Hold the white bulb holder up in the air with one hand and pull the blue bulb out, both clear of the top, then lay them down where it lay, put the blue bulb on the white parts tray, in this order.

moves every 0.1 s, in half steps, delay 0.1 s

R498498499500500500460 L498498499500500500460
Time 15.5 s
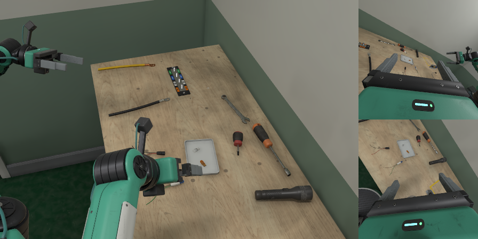C543 R497667382542574553590460483110e462642262 L421663485598507479484457411110e291711495

R500500500500498500460 L503502492500500503460
R502504504500494503460 L511510483505502506460
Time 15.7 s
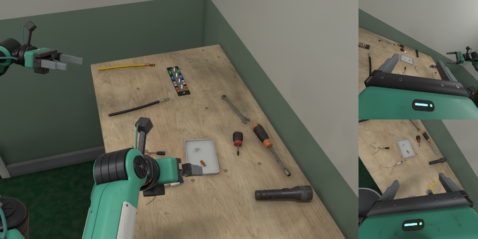C543 R497667382542574553590460484100e462642262 L421663485598507479485456411094e291711495

R508508509502488507460 L525520471509504512460
R513514513503486510460 L536528460508504516469
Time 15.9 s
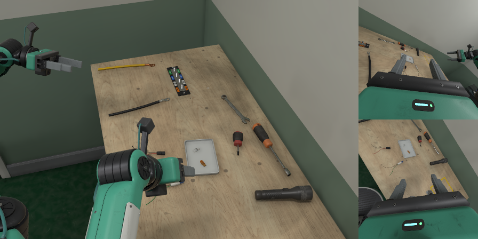C543 R498668383539574554591462486060e463642262 L423664483597511479485458410055e292711496

R519518515503484510478 L549538447509504517500
R522520517503482510500 L557546436511504519500
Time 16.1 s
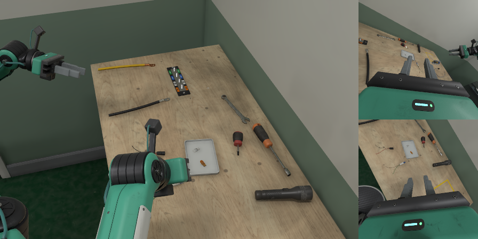C543 R500670385533575557593466491028e464644263 L428668478596518478486460409034e297709497

R524522518503482510500 L563548432512502520500
R525524520503484510500 L563550432514500518500
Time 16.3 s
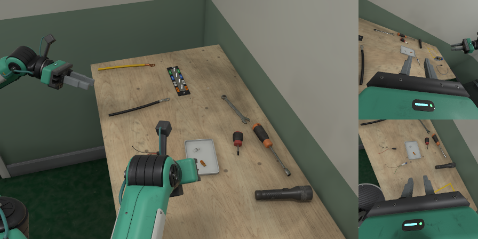C543 R503673387525576560595470498028e467645264 L436674471594526477488463408034e304709497

R524524518501482508500 L563550432514500518500
R524524518501482508500 L564550433514500518500
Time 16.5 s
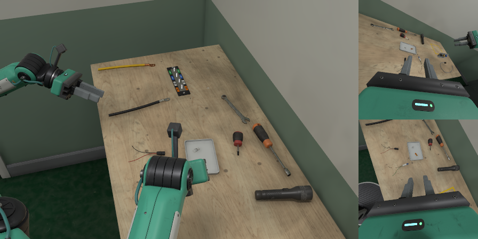C543 R506676389518576562596473504028e470647266 L443680463592534479490467406034e313708497

R524522518503482510500 L563550435515498517500
R525522520503482510500 L562552437515494517500
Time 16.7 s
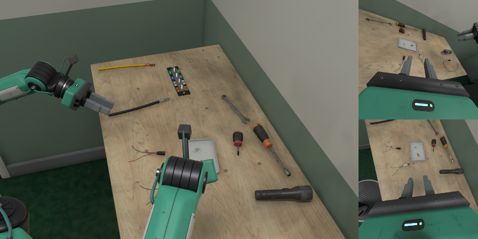C543 R509679391511577563597477511028e473648268 L451686456589541481493471404034e323707495

R524522518503484510500 L562552439515492517500
R524522518503484510500 L562552439513490515500
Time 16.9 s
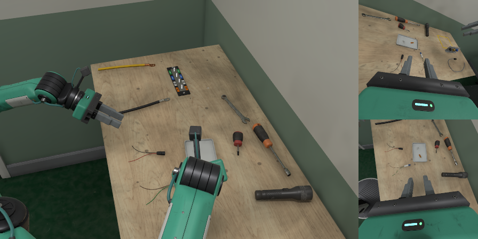C543 R511681393505576564597480516028e477650271 L457690451587546484496475403034e333707493

R524522518503482510500 L562552439513488513500
R524522518503482510500 L563554442513486513500e585494452
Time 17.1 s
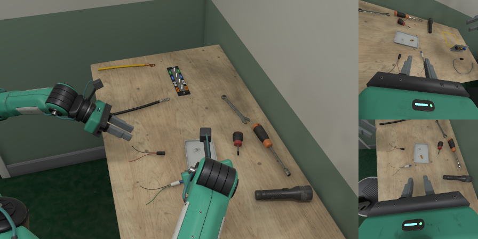C543 R515684396496576565596484524028e480652274 L466698443584553492502481402034e343707488

R524522518503484510500 L563556445513484513500
R525522517501484508500 L563558448511482511500
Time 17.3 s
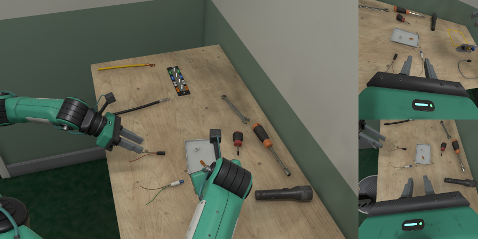C543 R518687398488575566594488531028e484654277 L474704437582558499509486401034e353707483

R523522516501482508500 L558558451510482510500e573496438
R521520516503482510500 L553558458508482509500e568466454
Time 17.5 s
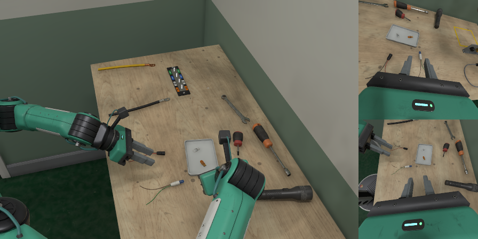C543 R521690400481574565593491537028e487656281 L481711431579561507516491402034e362707476

R516516515501484511500 L546554470508482509500e563442468
R513512513501484508500 L535546484507482508500e555440472
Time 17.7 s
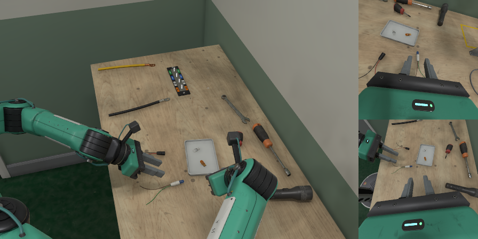C543 R524692402473572564590495543028e491658285 L488718426576564515523495403034e369703471

R508508509502486507500 L523538493505484506500e540456475
R504504505502488507500 L512528497504486505500e531470476
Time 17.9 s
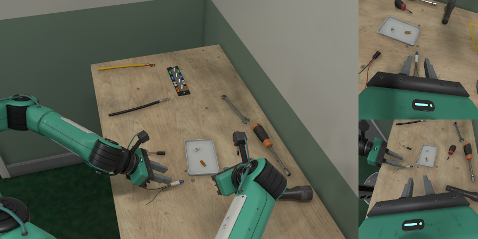C543 R525694403467571562587498549028e494660289 L492723425573565521530498405034e375697468

R500502503 L503514500502492504500
R498498499500498500500 L499502502
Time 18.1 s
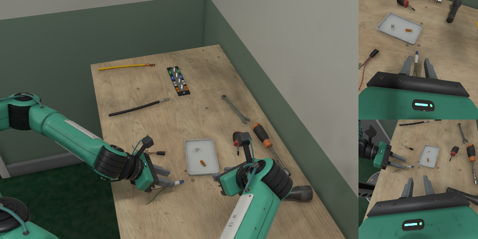C543 R526694404463570562586499552028e495661291 L493726425571566525534499406034e379693466

R496496499
R497496500500500500500
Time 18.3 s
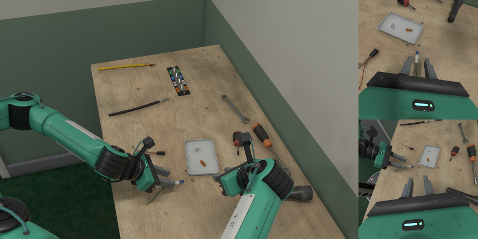C543 R526694404463569561585500552028e496661292 L493726425570567526534500406034e379693466

hold
hold
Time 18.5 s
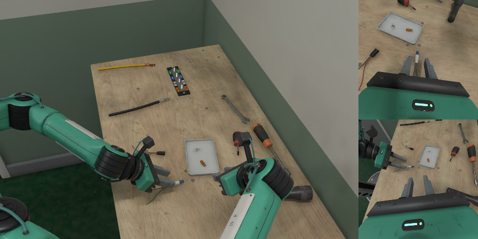C543 R526694404462569561585500552028e496661292 L493726425570567526534500406034e379693466

hold
R494496498
L497498498
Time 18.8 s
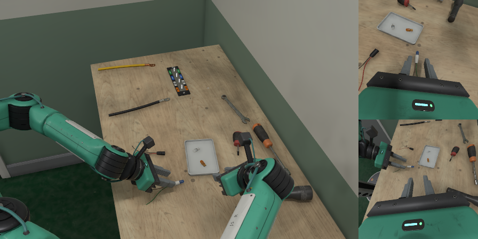C543 R526694404462569561585500552028e496661292 L493726425570567525534500406034e379693466

hold
hold
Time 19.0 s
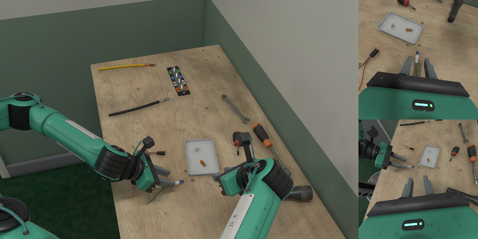C543 R526694404462569561585500552028e496661292 L493726425570567525534500406034e379693466

L497498500
L502506504500498500500
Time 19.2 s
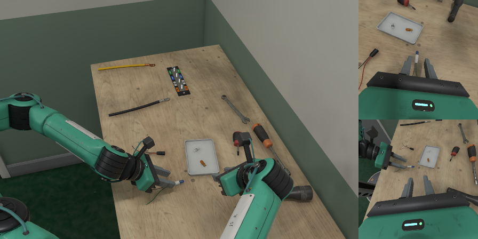C543 R526694404462569561585500552028e496661292 L493726425570567525534500406034e379693465

L507514508
L509522507
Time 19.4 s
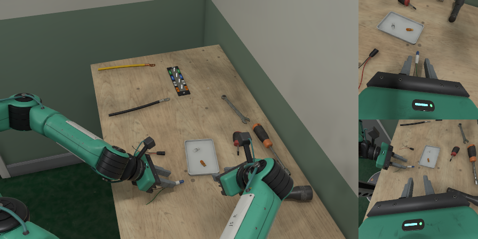C543 R526694404462569561585500552028e496661292 L493727426570567526535500406034e379693465

L508522506
L506518505
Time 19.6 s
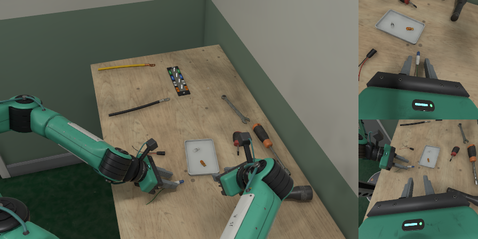C543 R526694404462569561585500552028e496661292 L495731427569567526535500406034e379694464

L504512501
L502508501
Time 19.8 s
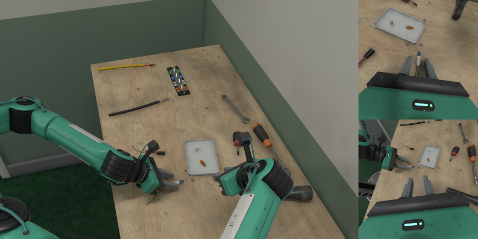C543 R526694404462569561585500552028e496661292 L496733427569567526535500406034e379695464

L500504500
hold
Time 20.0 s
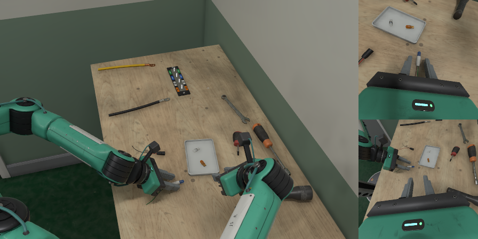C543 R526694404462569561585500552028e496661292 L496734427569567526535500406034e380696463

hold
L497496500500500500466
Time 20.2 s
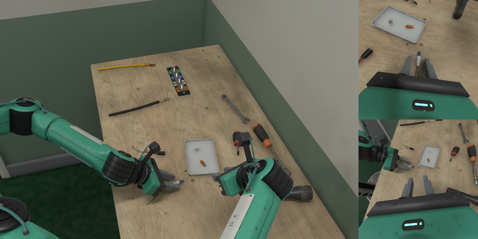C543 R526694404462569561585500552028e496661292 L497734427569567526535500406034e380696463

hold
hold
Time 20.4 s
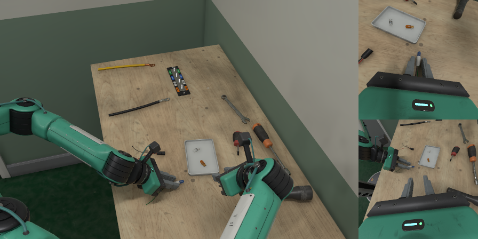C543 R526694404462569561585500552028e496661292 L497734427569567526535500406012e380696463

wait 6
L496496499
hold
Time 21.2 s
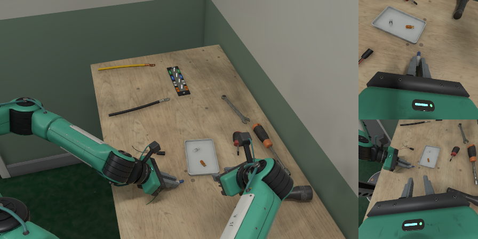C543 R526694404462569561585500552028e496661292 L496734427569567526535500406012e380696463

hold
hold
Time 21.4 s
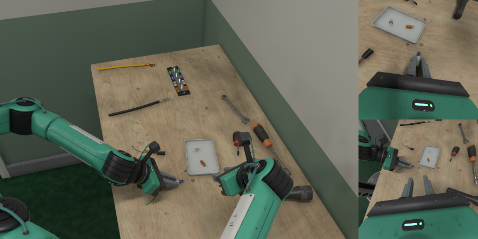C543 R526694404462569561585500552028e496661292 L496733427569567526535500406012e379696463

R493498502500498500500 L498494499
R488500506500496500500 L497486498
R484500511502494501500 L497478498501508498500
